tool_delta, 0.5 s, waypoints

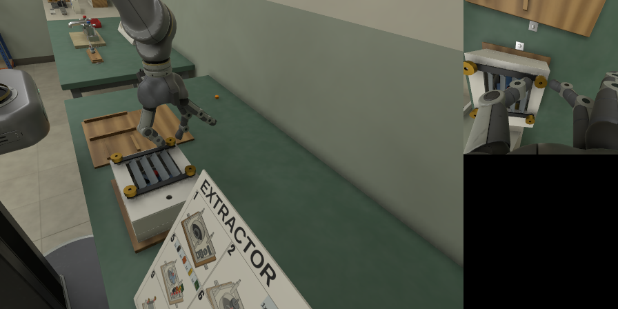R -145 392 556, 4 100 3, 74 -4 67, 33, tips 0 -29 176, 30 121 160, 0 27 178, -30 122 159. Base. Camera 511, 3 63 78, 100 -5 0

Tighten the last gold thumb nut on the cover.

R500500500500506384499t500500500i500503498m500500500r500503497 B500500500
